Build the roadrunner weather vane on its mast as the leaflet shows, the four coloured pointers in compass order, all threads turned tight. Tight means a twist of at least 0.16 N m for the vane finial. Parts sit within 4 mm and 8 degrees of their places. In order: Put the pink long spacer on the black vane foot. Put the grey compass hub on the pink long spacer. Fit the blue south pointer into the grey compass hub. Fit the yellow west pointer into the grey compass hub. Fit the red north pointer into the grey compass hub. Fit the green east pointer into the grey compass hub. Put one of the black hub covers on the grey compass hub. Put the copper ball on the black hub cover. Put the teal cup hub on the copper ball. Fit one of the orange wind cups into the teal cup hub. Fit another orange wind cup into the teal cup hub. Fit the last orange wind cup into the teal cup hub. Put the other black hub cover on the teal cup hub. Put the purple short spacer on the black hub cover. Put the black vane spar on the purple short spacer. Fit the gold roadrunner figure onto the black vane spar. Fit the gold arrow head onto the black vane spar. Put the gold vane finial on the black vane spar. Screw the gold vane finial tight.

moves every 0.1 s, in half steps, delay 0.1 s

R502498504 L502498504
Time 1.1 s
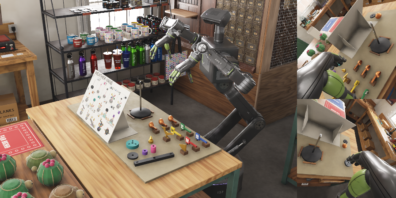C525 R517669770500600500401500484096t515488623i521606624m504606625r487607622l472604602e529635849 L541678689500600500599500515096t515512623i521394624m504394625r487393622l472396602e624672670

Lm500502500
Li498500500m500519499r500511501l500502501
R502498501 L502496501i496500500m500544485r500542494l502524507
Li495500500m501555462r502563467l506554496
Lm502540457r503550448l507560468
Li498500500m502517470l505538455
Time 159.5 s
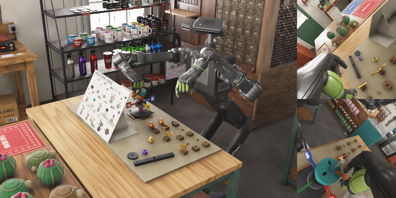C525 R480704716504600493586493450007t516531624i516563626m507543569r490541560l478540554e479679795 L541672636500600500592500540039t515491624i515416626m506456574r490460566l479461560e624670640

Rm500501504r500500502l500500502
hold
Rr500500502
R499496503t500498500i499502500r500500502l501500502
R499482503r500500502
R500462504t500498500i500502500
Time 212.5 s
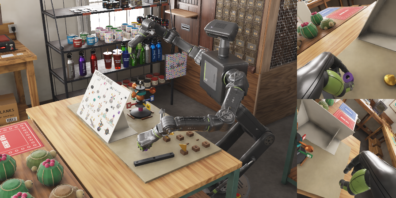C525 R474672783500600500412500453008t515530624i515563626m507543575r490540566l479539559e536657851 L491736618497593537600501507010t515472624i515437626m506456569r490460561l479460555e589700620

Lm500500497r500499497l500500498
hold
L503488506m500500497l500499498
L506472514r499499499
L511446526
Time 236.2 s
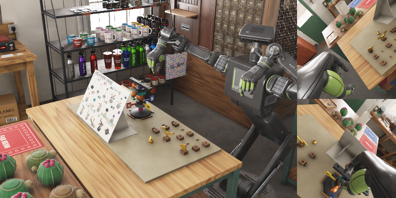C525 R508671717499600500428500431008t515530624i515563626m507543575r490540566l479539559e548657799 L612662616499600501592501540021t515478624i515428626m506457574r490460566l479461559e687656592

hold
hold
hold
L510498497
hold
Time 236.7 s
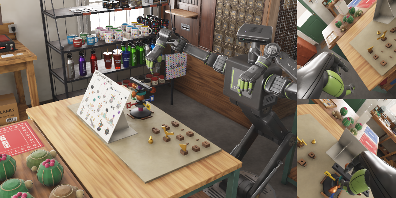C525 R506672717500600500428500431008t515530624i515563626m507543575r490540566l479539559e547656799 L610662617500600500592500540021t515478624i515428626m506457574r490460566l479461559e687656592

hold
hold
R517500493
R537502480500502500500
R555506454500504500500
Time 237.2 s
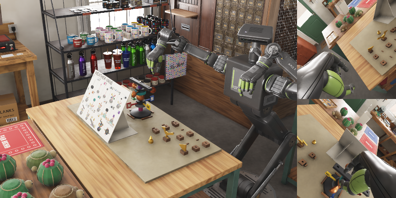C525 R508672717500600500428500431008t515530624i515563626m507543575r490540566l479539559e547656799 L610662616500600500592500540021t515478624i515428626m506457574r490460566l479461559e687656592

R564516430500506500500
R562526409500508500500e480472443
R551532397501508502500e477466426
R542536393501508502500e476468411
R535538389498508501500
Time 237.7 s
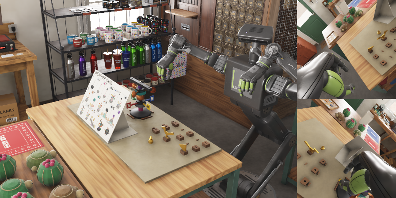C525 R522678697500600501424500435008t515530624i515563626m507543575r490540566l479539559e543650787 L610662616500600500592500540021t515478624i515428626m506457574r490460566l479461559e687656592

R531540390498510501500
R527542392498510501500
R522546394498508501500e494496389
R517554397500506500500e500504393
R506570408500506500500e501520399
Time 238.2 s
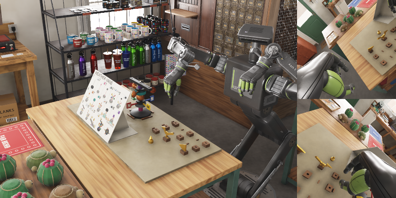C525 R530690667500600500419500441008t515530624i515563626m507543575r490540566l479539559e539647758 L610662616500600500592500540021t515478624i515428626m506457574r490460566l479461559e687656592

R495584421498506501500e500536413
R480594443e496548438
R470600466498502501500e492556461
R466592491e490552482
R467576507e490542499
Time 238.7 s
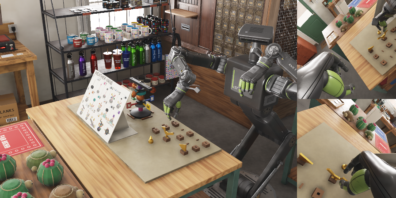C525 R528713647500600501417501445008t515530624i515563626m507543575r490540566l479539559e538656737 L610662616500600500592500540021t515478624i515428626m506457574r490460566l479461559e687656592

R473550513
R483530511
R492514507
hold
hold
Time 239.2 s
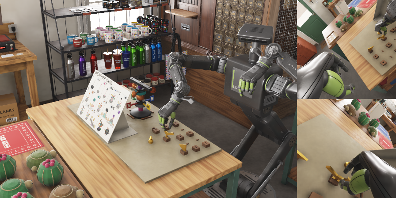C525 R522726648500600500417500445008t515530624i515563626m507543575r490540566l479539559e536664738 L610662616500600500592500540021t515478624i515428626m506457574r490460566l479461559e687656592

hold
hold
hold
R500498504
R499498507
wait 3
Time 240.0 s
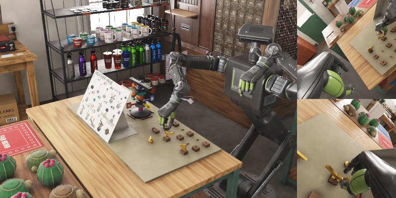C525 R522726648500600500417500445008t515530624i515563626m507543575r490540566l479539559e536664738 L610662616500600500592500540021t515478624i515428626m506457574r490460566l479461559e687656592

R502514499500498500500
R503528496t500505500i501494500
R503534496500498500500
R502526499i501494500
R501516502t500504500i500494500
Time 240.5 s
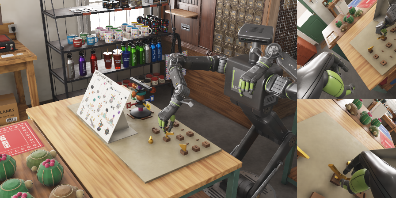C525 R522731647500600500417500444002t515533624i516559626m507543575r490540566l479539559e536667737 L610662616500600500592500540021t515478624i515428626m506457574r490460566l479461559e687656592

Rt500504500i500494500
Rt500504500
Rt500502499i501495498
Rt500507498i501491497m500500498r500500499l500500499
R501496502t501513495i502488495m500500497r500500497l501500497
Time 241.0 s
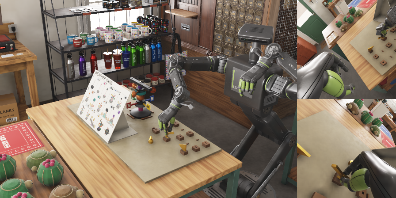C525 R522734647500600500417500444000t515536625i516553626m507543575r490540566l479539559e536668737 L610662616500600500592500540021t515478624i515428626m506457574r490460566l479461559e687656592

R502482504t501515495i502488495m500500497
R502468504i502489496m500500497r500500497l501501497
R502462504t501514496m500500497r500500497
R502468504i502490496m500500497l500500498e503482501
R501482502t502514495i502491496m500500497r500500497l500500498e503486501
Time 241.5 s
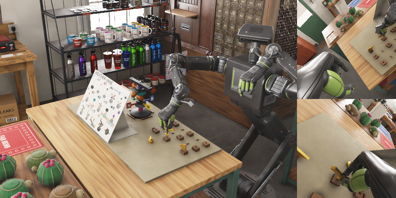C525 R522729647500600500417500444000t515535625i517550625m507543570r490540562l479540555e536666738 L610662616500600500592500540021t515478624i515428626m506457574r490460566l479461559e687656592

hold
Rm500500497r500501497l500501498
hold
R500494504m500500497r500501498l500501498
R498478508
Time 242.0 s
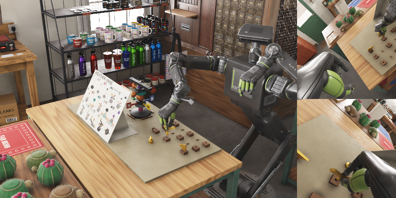C525 R522727647500600500417500444000t515535624i518550625m507543566r490541558l479541552e536664737 L610662616500600500592500540021t515478624i515428626m506457574r490460566l479461559e687656592

R496456514497500499500
R493426520t503515495m500501499r499501499
R489400529497502499500e504454532
R485382535496502497500e507446537
R484378538498502496500e509450541
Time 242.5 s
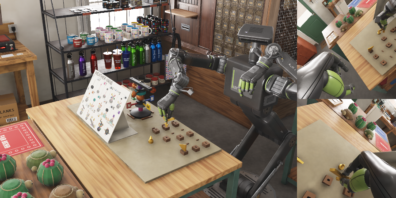C525 R520712651500600499417500444000t515535624i518550625m507544563r490542556l478541551e537657743 L610662616500600500592500540021t515478624i515428626m506457574r490460566l479461559e687656592

R481380545498504496500e509458541
R479384553495504496500e509462545
R474394565494504497500e508470557
R468406579493504495500t504515495i500492497m500501500r500501499e508478564
R462440594492504493500
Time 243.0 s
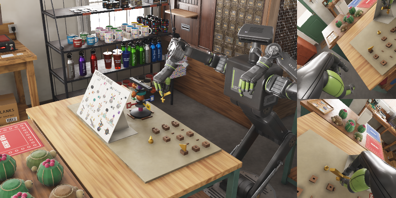C525 R515681663503600495415500447000t515535624i518550625m507544563r490542556l478541551e539646756 L610662616500600501592500540021t515478624i515428626m506457574r490460566l479461559e687656592

R457470604490506494500
R453498610490506494500
R452510613492506493500
R459518600493506495500e513534582
R469518581493504495500e516526567
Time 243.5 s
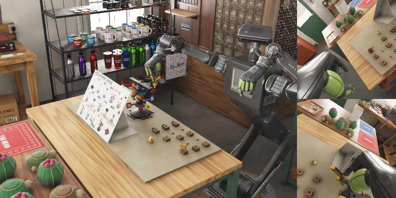C525 R503674691508599486413500451000t516535625i517550625m507545563r490543556l478541551e540652780 L610662616500600500592500540021t515478624i515428626m506457574r490460566l479461559e687656592

R480514554495502496500
R487508535497502499500
R495504516
hold
hold
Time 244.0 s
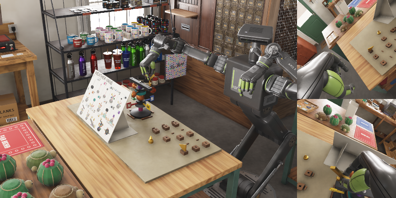C525 R497678704510598481412500453000t516535624i517550625m507545563r490543556l478541551e543657792 L610662616500600500592500540021t515478624i515428626m506457574r490460566l479461559e687656592

hold
Rt504516495i501493497
hold
R502496499
hold
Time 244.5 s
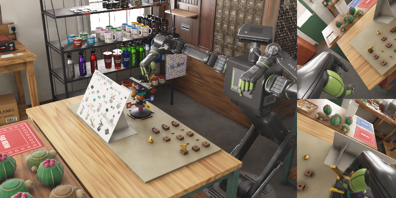C525 R497678704510598481412500453000t516535625i517550625m507545563r490543556l478541551e543657792 L610662616500600500592500540021t515478624i515428626m506457574r490460566l479461559e687656592

hold
hold
R503498501508498502500
R502498504516496507500
R502500504523496513500
R502500504529496516500
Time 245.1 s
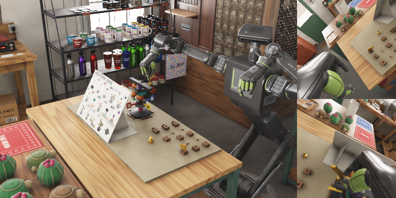C525 R497678704508599487412501452000t516535625i517550625m507545563r490543556l478541551e542655790 L610662616500600500592500540021t515478624i515428626m506457574r490460566l479461559e687656592

R501500502526496513500
R501498502516496509500
hold
hold
hold
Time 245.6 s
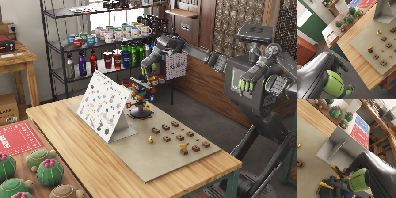C525 R497678705498600505414501449000t516535625i517550625m507545563r490543556l478541551e542652785 L610662616500600500592500540021t515478624i515428626m506457574r490460566l479461559e687656592

hold
R501500502
hold
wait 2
R503502501
R504506500500496500500
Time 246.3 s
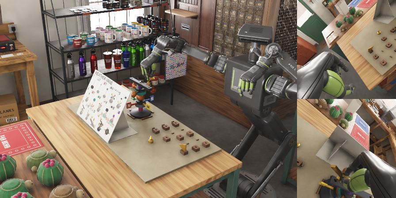C525 R497679705498600505414501449000t516535625i517550625m507545563r490543556l478541551e542653786 L610662616500600500592500540021t515478624i515428626m506457574r490460566l479461559e687656592

R504508500498492501500
R504508500498492501500
R504506500
R503504501
R501506502
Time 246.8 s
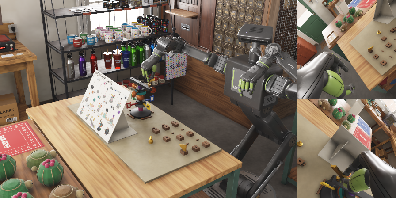C525 R497681705498600504416500446000t516535625i517550625m507545563r490543556l478541551e542654787 L610662616500600500592500540021t515478624i515428626m506457574r490460566l479461559e687656592

R501506502
R503504501
hold
hold
Rt502516494
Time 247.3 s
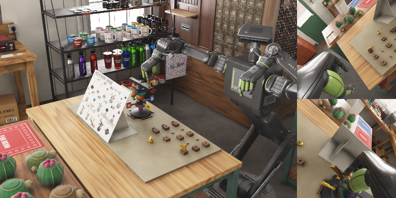C525 R497683705498600504416500446000t516535625i517550625m507545563r490543556l478541551e542655787 L610662616500600500592500540021t515478624i515428626m506457574r490460566l479461559e687656592

R501498502
R501502502
R501506502501498502500
R501508502
R503508501t502513496i501494498
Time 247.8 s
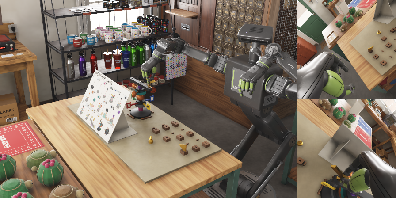C525 R497684705497600504416500445000t516535624i517551625m507545563r490543556l478541551e541655787 L610662616500600500592500540021t515478624i515428626m506457574r490460566l479461559e687656592

R503506501t501505499i500498500
Rt500499500i500501500
Rt500497500i499503501
Rt500496499i499505501
Rt500493500i498515501m500499504r500499502l501498502
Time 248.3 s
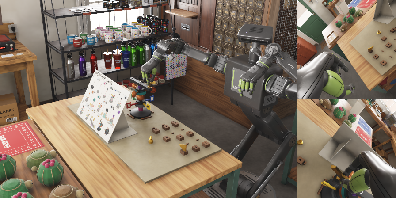C525 R497685705497600505417500445001t515532625i517551626m507545563r490543556l478541551e541656788 L610662616500600500592500540021t515478624i515428626m506457574r490460566l479461559e687656592

Rt500495500m500498507r500498506l501498505
Rt500501500i499506499m500498508r500499505l501498505
Rt500505500i500499499m500500505r500499503
Rm500499503r500500502l500500502
Rm500500502r500500502l500500502
